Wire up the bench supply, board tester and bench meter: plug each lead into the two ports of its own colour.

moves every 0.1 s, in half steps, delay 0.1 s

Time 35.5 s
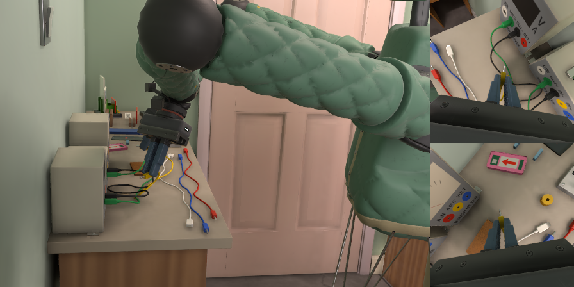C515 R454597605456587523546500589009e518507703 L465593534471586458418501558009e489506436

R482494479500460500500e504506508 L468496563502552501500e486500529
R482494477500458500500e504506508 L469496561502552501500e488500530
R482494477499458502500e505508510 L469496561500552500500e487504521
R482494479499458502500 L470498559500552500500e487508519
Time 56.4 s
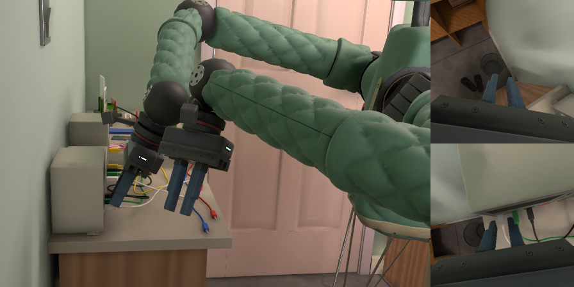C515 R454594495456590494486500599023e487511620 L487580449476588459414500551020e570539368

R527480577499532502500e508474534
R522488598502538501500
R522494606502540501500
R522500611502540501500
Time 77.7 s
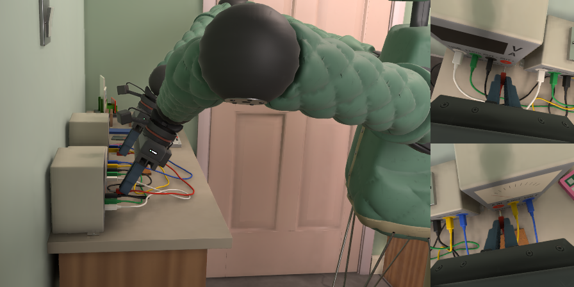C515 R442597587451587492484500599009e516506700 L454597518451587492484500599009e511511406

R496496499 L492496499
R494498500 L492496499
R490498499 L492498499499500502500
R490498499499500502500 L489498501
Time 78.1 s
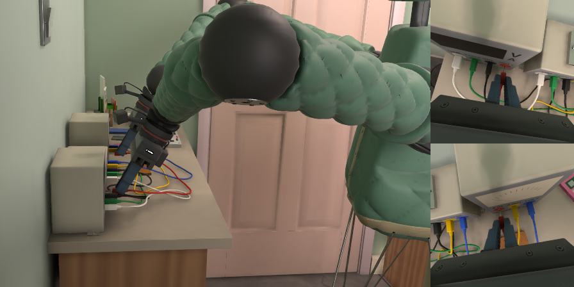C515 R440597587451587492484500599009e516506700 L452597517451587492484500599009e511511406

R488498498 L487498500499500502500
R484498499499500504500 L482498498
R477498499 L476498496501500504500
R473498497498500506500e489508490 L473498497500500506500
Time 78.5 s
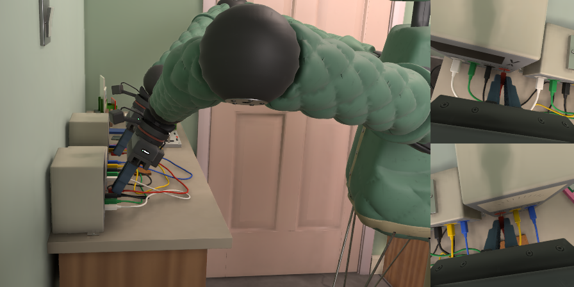C515 R438597586450586492484500599009e515506699 L450597517451587492484500599009e511511406

R470498496e487508487 L468498496
R465500497497500508500e489510490 L463498496499500508500
R470500496 L466498495499500510500
hold
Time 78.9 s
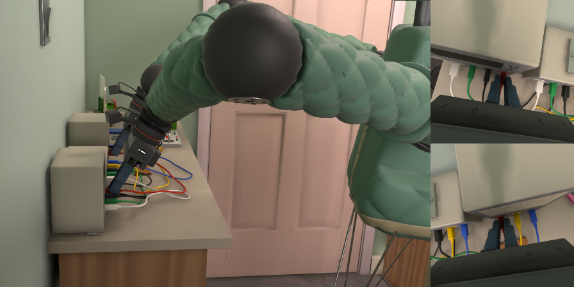C515 R437597586451587492483500599009e514506697 L449597517451587492484500599009e510511407

R477498499 L475498498499500508500
R489498501499500504500 L485498499501500504500
R494498500499500502500 L492498499
R494498500 L492498499501500504500
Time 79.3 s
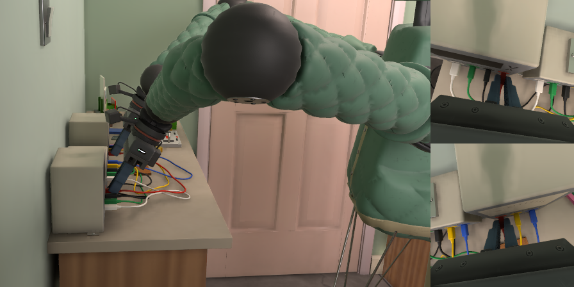C515 R437597586451587492483500599009e514506697 L449597517451587491484501599009e510511407

R494498500
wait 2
R494498500499500502510 L492498499501500503510
R496498501
R497498501 L494496500
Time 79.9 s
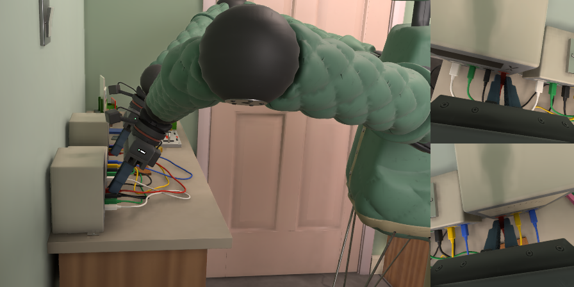C515 R437597586451587492483500599009e514506698 L449597517451587492484500599009e510511406

R502498501 L499498502
R508494503 L509494503
R509490503 L510490501499500502500
R509490503 L508488503
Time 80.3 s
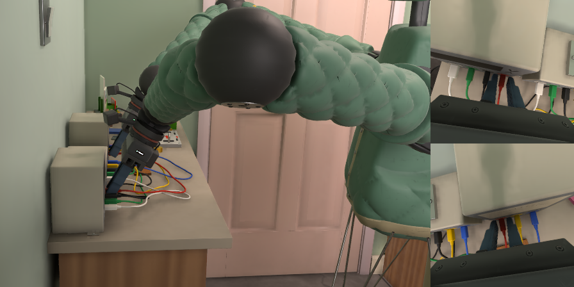C515 R436598586450586492483500599019e514506698 L447598517451587492484500599019e510512406

R508488503 L508488503
R513478504501502498500 L516478503501498498500
R525462508501504496511 L527462501501496496511e506482500
R539444521500506494500 L545444492500494494500
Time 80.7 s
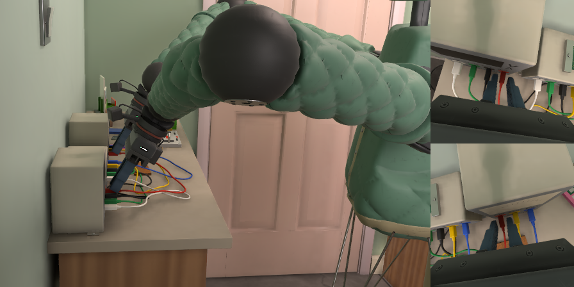C515 R437596586450586492484500599019e516505699 L449596517450586492483500599019e511511405

R553432539501508492525 L561432482501492492525
R559428549501508492500e550468540 L571428475503492492500
R560430554501508492513e554468539 L573430471503492492514
R559432556501508490500 L572432467501490490500
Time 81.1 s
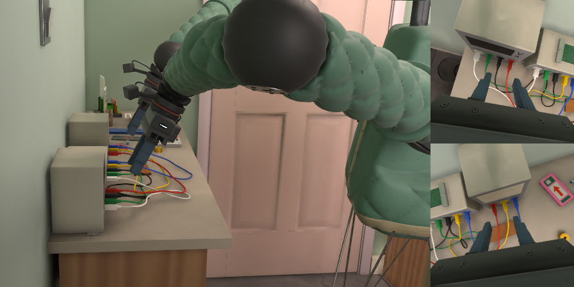C515 R448582593455589495489500599044e525497706 L461582513455589491478499598044e519506400

R558434555501508490509 L571434469501490490508e546488469
R548446545501508492500 L561444476501494492500e539488477
R540452539500506494504 L551452479500494494504
R529468527502504494500 L537466485
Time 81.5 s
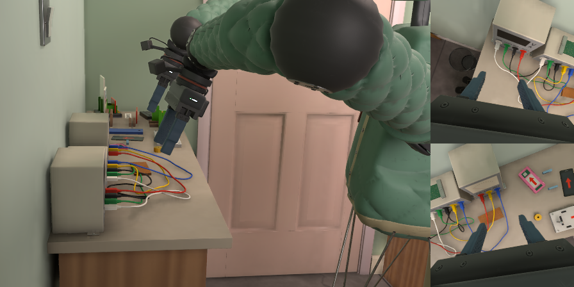C515 R460568604460592498495500600066e538491715 L476568507461592490472499596066e531504392

R519476519 L522476490501496496500
R509488509501502498500 L512488496
hold
hold
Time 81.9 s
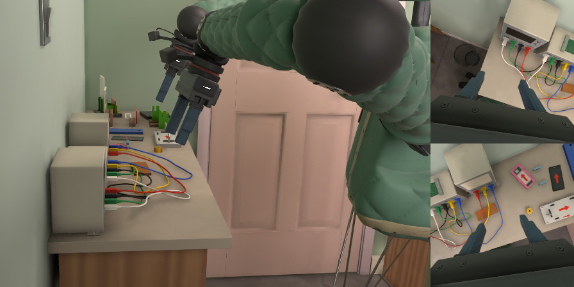C515 R464563608462593499497500600070e543490718 L481564504464593489470499595070e535504389

hold
hold
hold
L503496503
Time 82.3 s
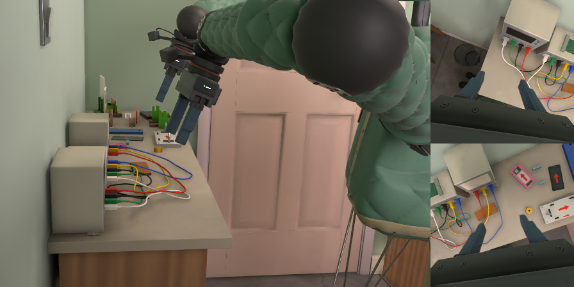C515 R464563608463593499497500600070e543490718 L481563504464593489470499595070e535504389

hold
hold
hold
hold
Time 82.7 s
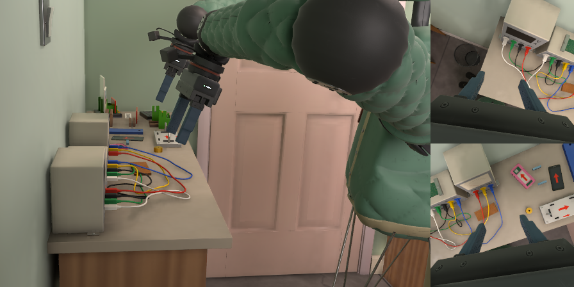C515 R464563608463593499497500600070e543490718 L481563504464593489470500595070e535504390

done
